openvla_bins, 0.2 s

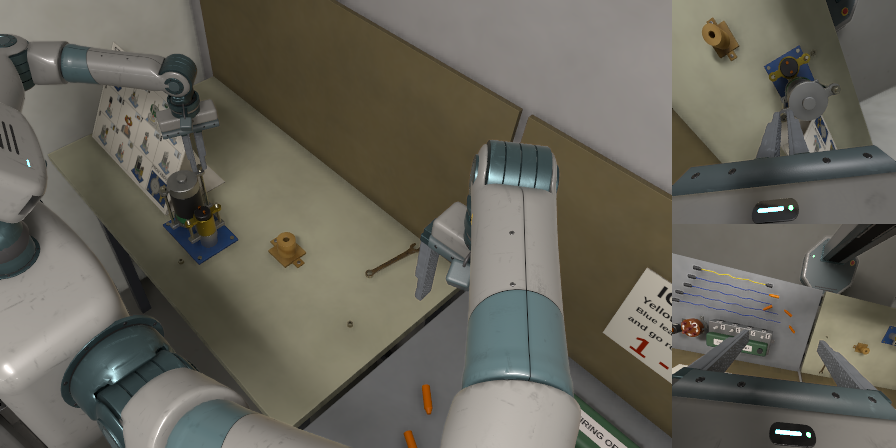R 169 125 770, -1 65 76, -72 -53 45, 128. L -336 -146 1445, -1 65 76, -93 28 -25, 12. Base. Camera 1202, 1 -65 -76

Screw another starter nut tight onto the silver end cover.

128 128 128 128 128 128 255 128 129 129 127 165 172 0 128 128 128
